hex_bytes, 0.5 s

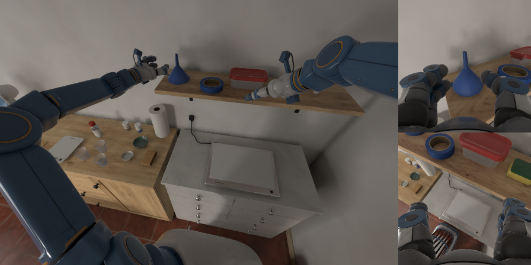R 232 276 438, -17 73 67, 97 0 26, 115, tips 0 -72 116, 16 70 118, -15 70 118. L -174 281 667, 58 1 81, 81 3 -58, 49, tips 0 37 116, 15 -35 117, -15 -35 117. Camera 872, 0 72 69, 100 0 0

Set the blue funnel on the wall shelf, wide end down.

80080080080080080000880080080080080080080080080088F7FA4287FA7FC7FC91C800800800800800800800800800
